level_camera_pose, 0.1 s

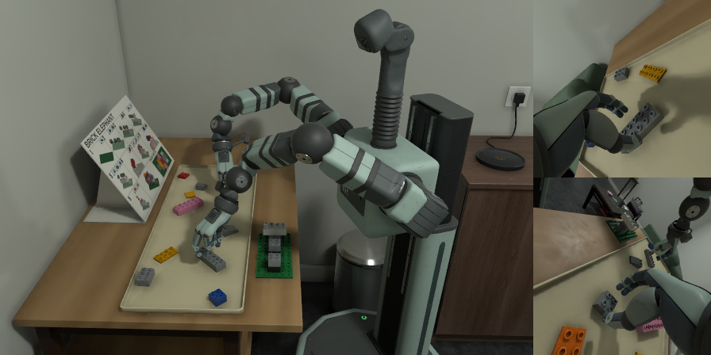R -123 759 1337, 1 100 0, 12 0 -99, 42, tips 13 12 104, 20 66 105, 5 67 105, -8 34 56. L -152 758 1005, 0 100 0, 75 0 67, 42, tips 13 -12 104, 20 -66 105, 6 -67 105, -8 -34 55. Base. Camera 1586, 0 48 88, 100 0 0
R469690584501600500512500401042t500500500i500500500m500500500r500500500 L462689501500600500575500567042t500500500i500500500m500500500r500500500 B500500500

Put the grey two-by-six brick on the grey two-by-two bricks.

L462690501500600500575500567043
